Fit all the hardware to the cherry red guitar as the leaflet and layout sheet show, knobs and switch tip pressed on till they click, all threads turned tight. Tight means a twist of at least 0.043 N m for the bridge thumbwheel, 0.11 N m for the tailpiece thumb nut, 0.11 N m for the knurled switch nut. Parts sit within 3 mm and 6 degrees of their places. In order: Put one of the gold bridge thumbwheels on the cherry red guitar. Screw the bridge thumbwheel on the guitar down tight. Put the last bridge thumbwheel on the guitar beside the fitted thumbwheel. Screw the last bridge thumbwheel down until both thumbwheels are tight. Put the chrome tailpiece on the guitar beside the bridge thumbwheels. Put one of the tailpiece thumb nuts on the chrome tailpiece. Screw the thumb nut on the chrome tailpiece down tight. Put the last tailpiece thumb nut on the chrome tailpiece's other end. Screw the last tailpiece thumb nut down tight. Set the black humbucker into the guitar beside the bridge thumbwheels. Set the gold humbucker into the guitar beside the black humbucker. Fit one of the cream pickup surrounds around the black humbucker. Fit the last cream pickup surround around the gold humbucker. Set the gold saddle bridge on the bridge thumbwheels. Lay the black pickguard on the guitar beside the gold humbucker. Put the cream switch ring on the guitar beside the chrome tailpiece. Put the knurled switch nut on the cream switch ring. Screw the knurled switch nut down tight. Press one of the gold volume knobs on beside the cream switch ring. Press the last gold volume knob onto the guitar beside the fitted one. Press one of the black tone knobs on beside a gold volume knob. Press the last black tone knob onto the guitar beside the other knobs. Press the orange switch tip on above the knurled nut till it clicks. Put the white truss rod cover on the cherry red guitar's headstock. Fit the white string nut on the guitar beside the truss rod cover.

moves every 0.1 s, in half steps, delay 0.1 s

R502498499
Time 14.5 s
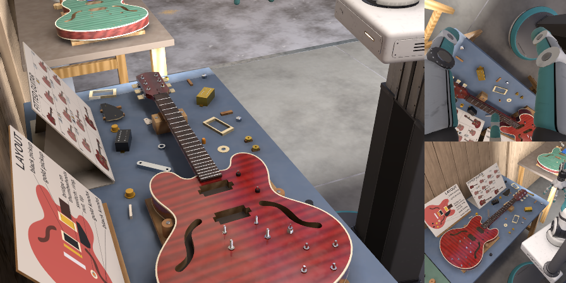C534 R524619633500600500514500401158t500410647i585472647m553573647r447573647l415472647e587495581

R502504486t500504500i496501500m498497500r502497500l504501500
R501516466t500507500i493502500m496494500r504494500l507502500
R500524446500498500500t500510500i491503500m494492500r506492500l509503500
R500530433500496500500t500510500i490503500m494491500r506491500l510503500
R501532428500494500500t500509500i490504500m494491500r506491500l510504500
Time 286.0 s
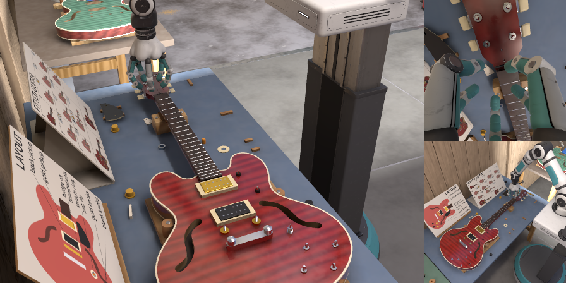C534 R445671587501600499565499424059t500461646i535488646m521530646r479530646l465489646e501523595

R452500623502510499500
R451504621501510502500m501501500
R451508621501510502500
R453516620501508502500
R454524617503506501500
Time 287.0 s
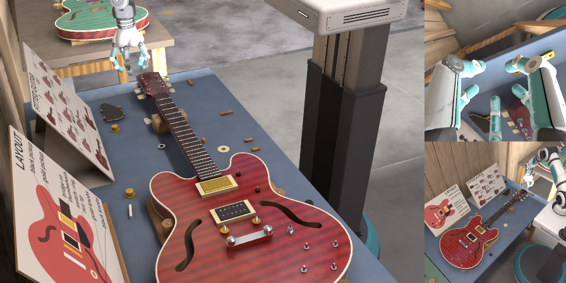C534 R422686641501600500554499416060t500462646i536488646m522531646r478531646l464488646e489546625

hold
hold
hold
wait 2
R503498496
hold
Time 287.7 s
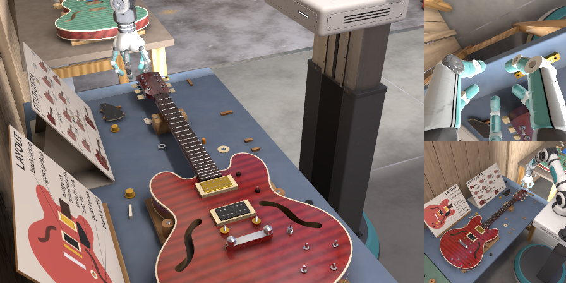C534 R422688640500600500555500416060t500462646i536488646m522531646r478531646l464488646e488548625

hold
hold
R504508500500502500500
R506520499
R504528500
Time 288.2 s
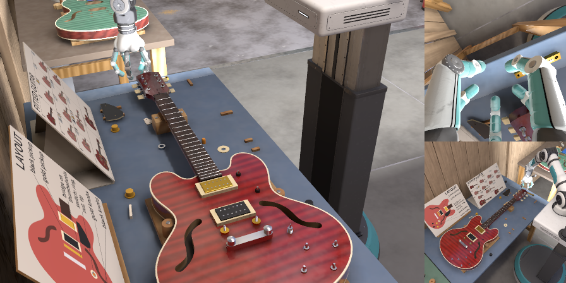C534 R422689640501600500554500416060t500462646i536488646m522531646r478531646l464488646e487549625

R502528499
R502524499
R502516499
R508508503
R514502506
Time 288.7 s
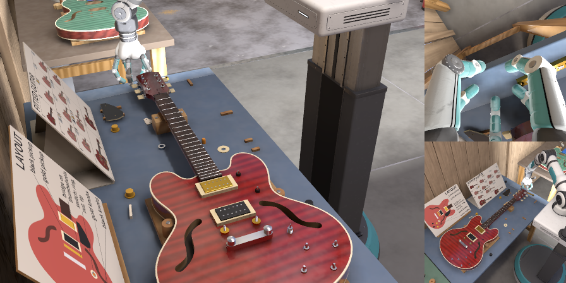C534 R422696640501600500554500416060t500462646i536488646m522531646r478531646l464488646e486554626

R522498512
R525496514
R524498512
R517498512
R512496505
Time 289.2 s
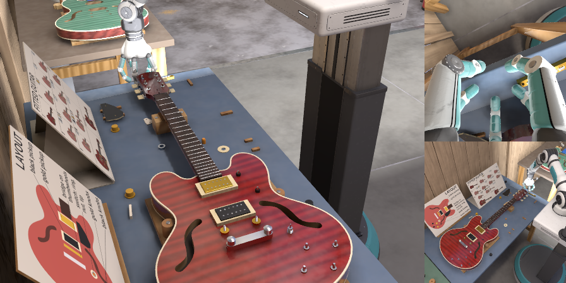C534 R427696643500600500554500416060t500462646i536488646m522531646r478531646l464488646e487552628

R505490502
R502482499
R502478499
R502484499
R502492499
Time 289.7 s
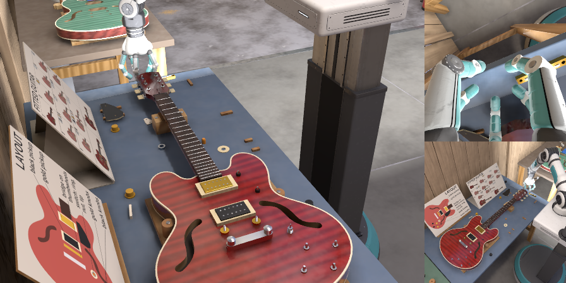C534 R428693644500600500554500416060t500462646i536488646m522531646r478531646l464488646e488549628

hold
hold
R504482500t500503500i498501500m499498500r501498500l503501500
R512468501t500505500i496501500m498497500r502496500l504502500
R537462506501506502500
R564466512498510501500t500504500i496501500m498497500r502497500l504501500
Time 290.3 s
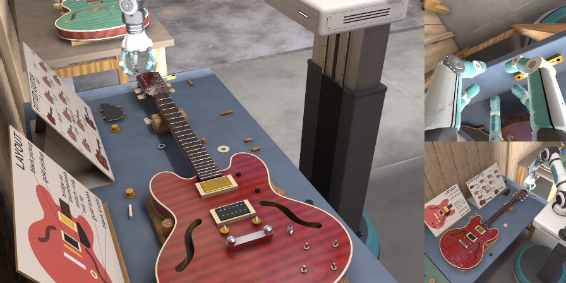C534 R429689644500600500554500416057t500465646i534489646m522530646r479530646l466489646e489546628

R582478517498512501500t500501500i499500500m500499500r501500500l501500500
R585496518500512500500t500507498i490503497m494492497r506492497l510503497
R566512511500510500500t500501500i500501500m500500501r500499500l501500500
R539516507t500501500i498501500m499499500r501498500l502501500
R519512502t500497502i503499502m501502502r498502502l497499502
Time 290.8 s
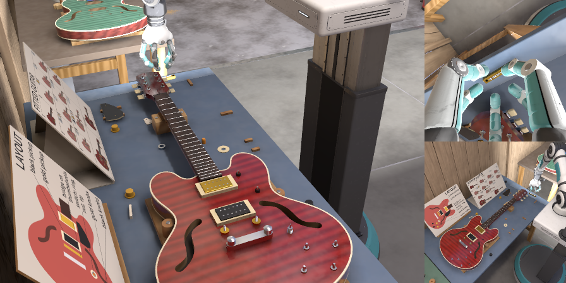C534 R447686648499600500545500411043t500471645i527491645m518524645r483524645l473491645e496535632

R507504501t500498501
hold
hold
R503508501502502499500
R503520501
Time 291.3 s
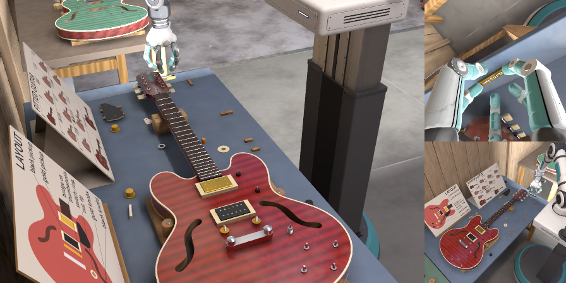C534 R449688648499600500545500410048t500468647i530490647m519526647r481526647l470490647e496536633

R502530499
R500532500
R503530501
R503524501
hold
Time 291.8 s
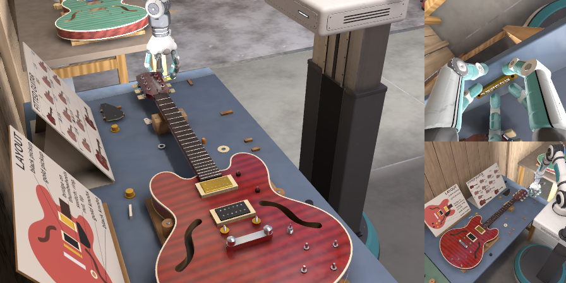C534 R449696648500600500544500410048t500468647i530490647m519526647r481526647l470490647e493542633

R502502499
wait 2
R502500499t500504500i496502500m497496500r503497500l504501500
Rt500506500i495502500m497495500r504496500l505502500
Ri495502500m497495500r504496500l506502500
Rt500506500i494502500m496495500r503495500l506502500
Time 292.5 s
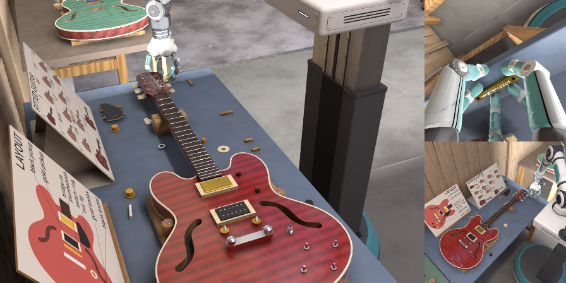C534 R449697648500600500544500410043t500471647i528491647m517524647r483524647l473491647e492543634

Rt500506500i494502500m496495500r503495500l506502500
Rt500506500i494502500m496495500r503495500l506502500
Rt500506499i494502499m498497499r504495499l506502499
Rt500506499i494502499m500499499r500499499l506502499
Rt500505500i494503499r500500499l506503499
